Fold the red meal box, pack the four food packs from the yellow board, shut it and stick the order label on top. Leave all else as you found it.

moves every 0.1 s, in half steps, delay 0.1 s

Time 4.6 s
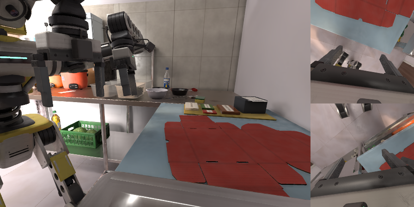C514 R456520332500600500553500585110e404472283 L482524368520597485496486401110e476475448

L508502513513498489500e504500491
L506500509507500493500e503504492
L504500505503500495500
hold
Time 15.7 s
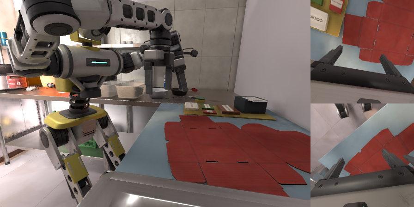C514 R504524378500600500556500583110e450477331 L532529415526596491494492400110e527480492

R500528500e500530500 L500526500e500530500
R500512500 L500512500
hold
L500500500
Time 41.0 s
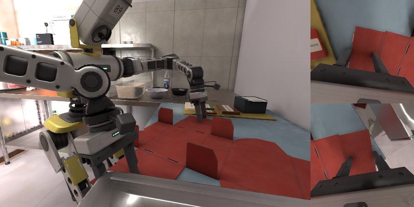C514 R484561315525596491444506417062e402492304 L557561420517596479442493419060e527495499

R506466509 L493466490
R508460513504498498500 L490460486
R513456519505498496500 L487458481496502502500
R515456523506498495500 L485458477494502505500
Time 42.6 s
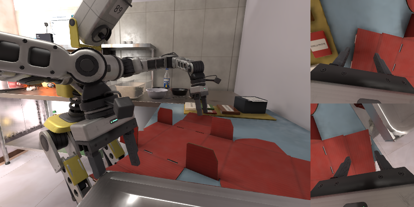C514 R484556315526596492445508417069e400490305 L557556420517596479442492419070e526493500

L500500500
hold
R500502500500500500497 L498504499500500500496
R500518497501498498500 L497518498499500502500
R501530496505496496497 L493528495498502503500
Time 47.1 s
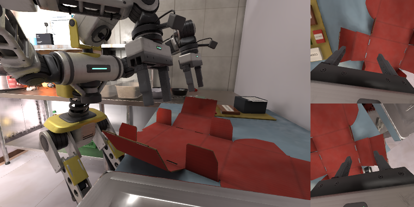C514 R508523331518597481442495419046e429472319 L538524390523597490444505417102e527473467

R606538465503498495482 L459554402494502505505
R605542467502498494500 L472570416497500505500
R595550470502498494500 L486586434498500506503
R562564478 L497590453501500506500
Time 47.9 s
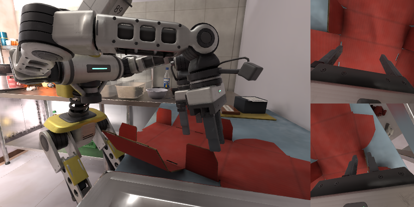C514 R534543322523596484443500418025e449487327 L532551367518598489444500417110e526486445

R498500499
hold
hold
hold
R500526500500500500497 L498536496
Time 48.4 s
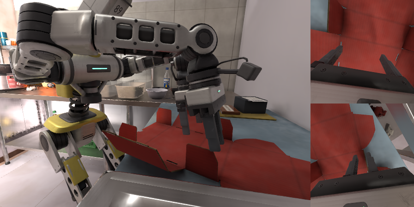C514 R533543322523596484443500418025e449487327 L532550367518598488444500417110e526486445

R500552497 L495568494
R499564494502498501497 L496570495
R498556496 L498548499
R497534498 L500524500
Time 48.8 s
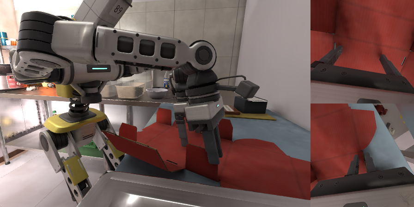C514 R533553322523596485444500417019e449493326 L532562366518598488444500417109e527492443

R501514498e503498502
hold
R503500500500500500497
hold
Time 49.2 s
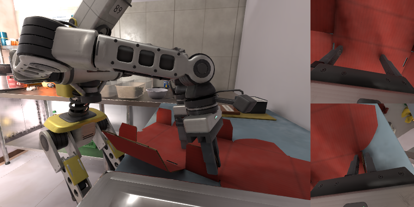C514 R533556322523596485444500417016e449493326 L532562366518598487444500417109e527492443

R501500498500500500497
hold
R501502498500500500497
hold
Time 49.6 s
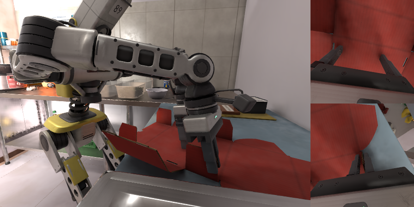C514 R533556322523596485444500417010e449492326 L532562366518598488444500417109e527492443

R501502498500500500497
hold
R501502498500500500497
hold
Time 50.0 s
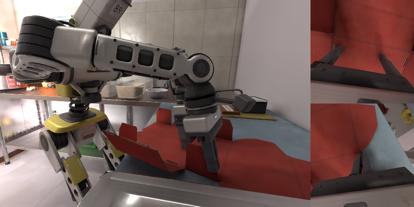C514 R533556322523596485444500417005e449492326 L532562366518598488444500417109e527492443

hold
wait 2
R501502498500500500507
R504504498
hold
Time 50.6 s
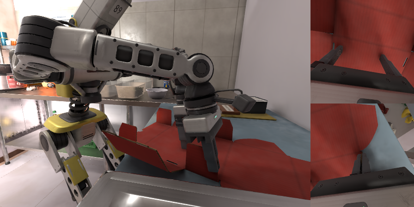C514 R533556322523596485444501417002e449493326 L532562366518598487444500417109e527492443

hold
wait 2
R495492504498500499500
R483478510497500498500
R469468520496500495500 L500522503502498501500
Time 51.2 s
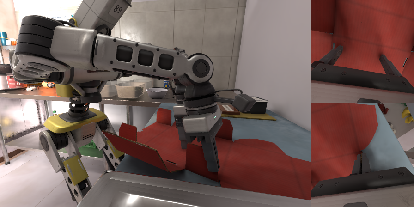C514 R532555322525596483444500417003e447490324 L532562366518598488444500417109e527492443

R460466528496500495500 L500522503502498501500
R453474535496500495500
R447484540497498493500
R444502544496498495500
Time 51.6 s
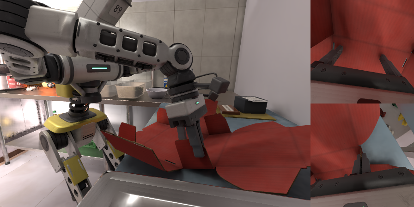C514 R525549326529593480443500418003e440485320 L531562366517598488443500418110e527492443

R445520542498498496500
R452536537498498499500
R461546531501498498500
R470548525500498500500
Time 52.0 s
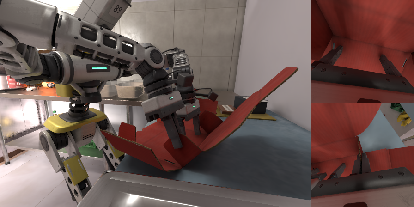C514 R513550334536590475444500417003e431481316 L531562366518598488443500418110e527492443

R477546518
R487536511503498502500
hold
hold
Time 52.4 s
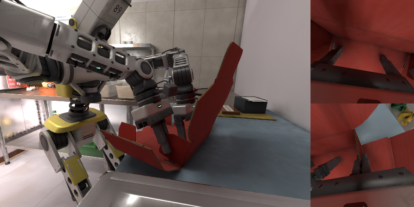C514 R509555337538589474444500417003e431483315 L531562366518598487443500418110e527492443

hold
R494522505502502504500
R487528508502504504500
R490526507
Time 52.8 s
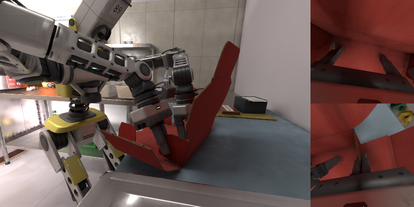C514 R508556338538589474442500418003e431483315 L531562366518598487443500418110e527492443

R492520504
hold
R496516502
Re503498502
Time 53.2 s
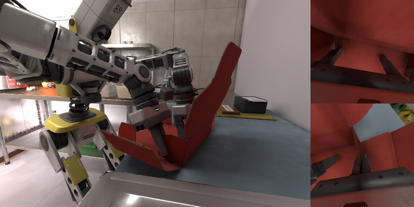C514 R507557338537589474442500418003e431484315 L531562366518598487443500418110e527492443

R496518502
R495522504
R495524504
hold
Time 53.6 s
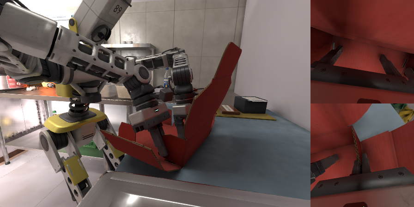C514 R507558339537589474442500418003e432483315 L531562366518597487443500418110e527492443

hold
hold
R501504498507500510500
R506492495513500519500
R513486489515500523500
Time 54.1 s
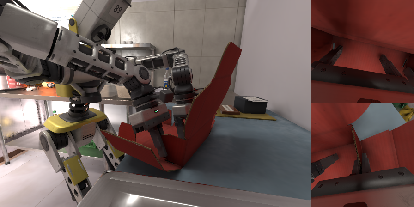C514 R507558339532592477442500418003e432483315 L531562366518597487443500418110e527492443

R517482487513500519513
R517482487511502515500
R519484487507502510500
R527488483506500509500
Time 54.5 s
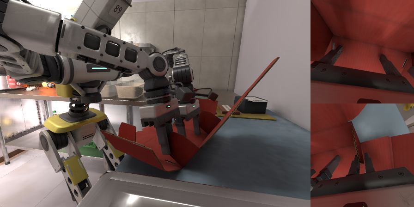C514 R510554336518597487442500419016e435484317 L531562366518598488444500417110e527492443

R535486476507500510500
R536486474507500510500
R533488477504500508500
R522494486502500504500
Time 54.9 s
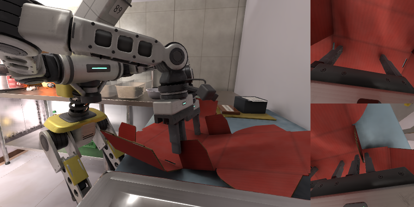C514 R516551332512599492442500419016e440485320 L531562366518598488444500417110e527492443

hold
hold
hold
R522504483498500499500
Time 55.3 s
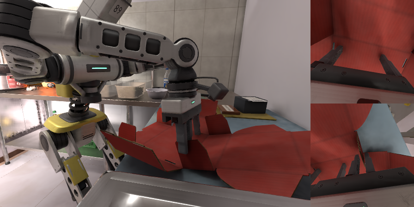C514 R518550331510599493442500419016e443486322 L531562366518598488444500417110e527492443

R540506472498498496500
R543508471498498496500
R535508476
R522504486498500499500
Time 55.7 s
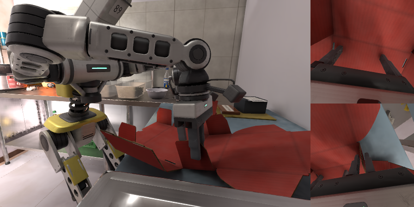C514 R526551325512599492443500418016e448489325 L531562366518598488444500417110e527492443

hold
hold
R501502498500500500496
hold
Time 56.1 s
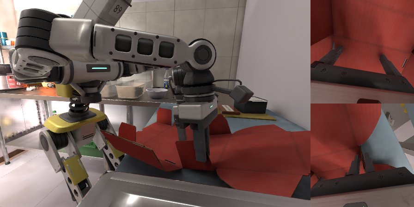C514 R527551324513599491443500418012e449490326 L531562366518598488444500417110e527492443

R501502498500500500497
hold
R503502500500500500497
hold
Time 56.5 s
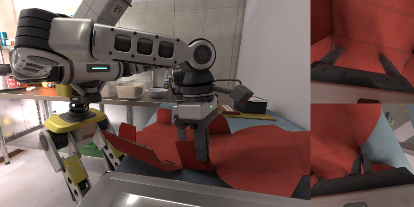C514 R527551325513599491443500418003e449490326 L531562366518598488444500417110e527492443

R498502499
R491496506500500497500
R478490514500500497497
R464488523498500499500
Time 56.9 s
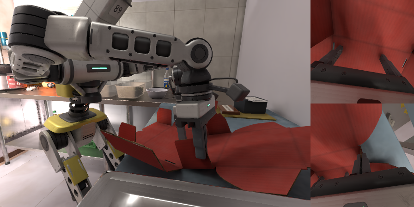C514 R525549326516598490443501418002e446488323 L531562366517598488443500418110e527492443

R455490532
R454498533500500503506
R458508531e478484489
R467514526
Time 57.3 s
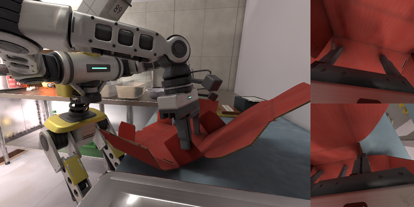C514 R518547331518598488442501419003e440484320 L531562366517598488443500418110e527492443

R477518518
R487516511502498504500
R494514505
hold
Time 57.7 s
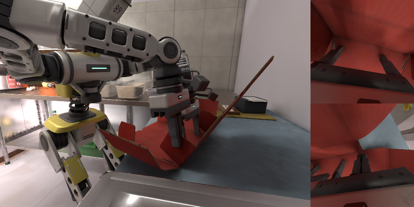C514 R514548333517598489442501418003e437482319 L531562366517598488443500418110e527492443

hold
R494512505499502502504
R490514507498504499500
R485516511497502498500
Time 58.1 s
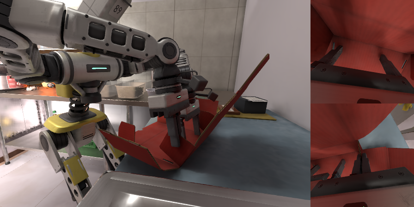C514 R513548334519597487441500419003e436482318 L531562366517598488443500418110e527492443

R480518515495502497500
R480520515493500490500
R482522512489500485500
R483524510487500483500
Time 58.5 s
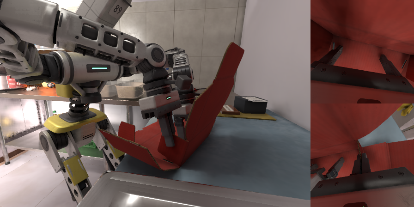C514 R510550336529593479441500420003e432480317 L531562366517598488443500418110e527492443

R486524510487500483500
R487524508491500489500
R490522507495500494500
R491520506
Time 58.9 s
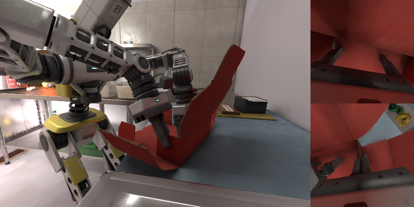C514 R508551338541586470441500420002e430479316 L531562366518597487443500418110e527492443

hold
hold
R495520504504500505507 L506520502490502486500
R496522502 L502512504481506472497e504478522
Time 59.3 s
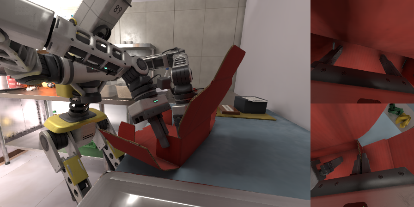C514 R508551338541586470440500420003e430479316 L531562366523596483443500418110e527491444

R497524500506500509500e506502502 L485494511487506481500
R498522499507500510500 L462474522496504495497
R498518499507500510500 L434452531499502502497
R497520500509500511500 L407448537495500507500
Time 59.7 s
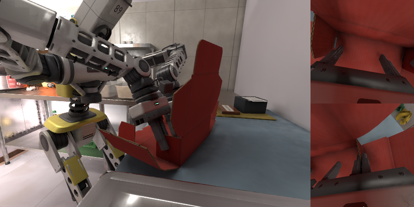C514 R508553338537589473441500420003e431479316 L525557369532592476440499420104e527486448

R497522500509500511500 L390468527478502517497
R500520500507500510500 L379492512460506525500
L373506505449506530497
L370508503446506530500e517558522
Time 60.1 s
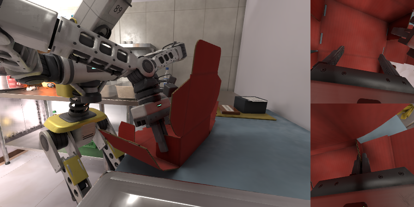C514 R507555338531592477441500420003e432480316 L500552374519588456440475424098e529483455

R500512500503500502500 L370508500447508529497e513580502
L377516500453506525500e508606481
Re504506501 L401546493468504517497e496614460
L425580488489504512500e483608448
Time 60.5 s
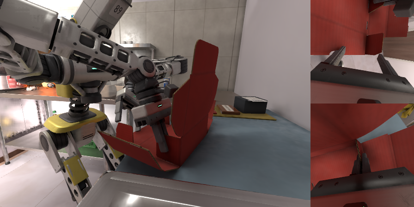C514 R508555339531593478440501420004e432481316 L474553375502567426445439443091e532500456

R499514494498500503507 L453572491500502510497e486574465
hold
R501514488493502503507 L498520499503500507497
hold
